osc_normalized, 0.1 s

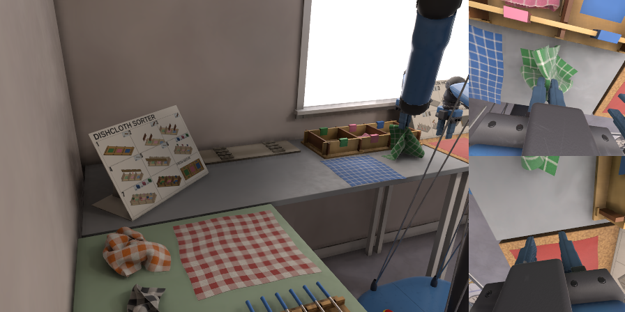R 383 -298 96, 0 1 -100, 100 0 0, 40. L 432 -105 142, 0 0 -100, 0 -100 0, 10. Base. Camera -765 1124 629, 87 -32 -38, -34 -94 0

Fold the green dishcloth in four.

[0.000, 0.000, 0.000, 0.000, 0.000, 0.000, 0.14, 0.019, 0.017, 0.022, 0.000, 0.000, 0.000, 0.99, 0.000, 0.000, 0.000]
